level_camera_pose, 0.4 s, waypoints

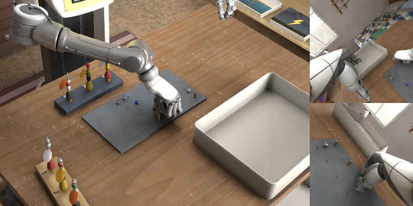R 88 1184 1178, -3 99 -10, 88 -2 -47, 2, tips 18 38 122, 19 65 123, 7 47 77, -11 44 69. L 216 880 1364, 0 100 0, -56 0 83, 104, tips 9 10 133, 25 -112 135, 6 -113 135, -11 -113 131. Camera 1203, 3 69 72, 100 -5 0
R522796545497599490588498453002t500500500i500500500m500500500r500500500 L554720591500600500444500583104t500500500i500500500m500500500r500500500

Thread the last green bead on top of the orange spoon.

R510779546497599490585498448000t500503499i500497499m500500498r500501498
